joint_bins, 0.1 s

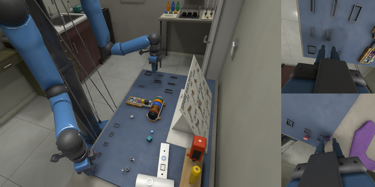R joints 39 -3 103 0 -100 -79, 344 -427 902, 0 0 -100, 65 -76 0, 30. L joints 10 0 109 0 -109 -10, 424 274 953, 0 0 -100, -1 -100 0, 22. Torso joints 806. Base. Camera 691 -586 1566, -31 67 -68, 93 35 -8

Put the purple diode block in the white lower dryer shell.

128 128 128 128 128 128 81 128 128 128 128 128 128 60 128 128 128 128
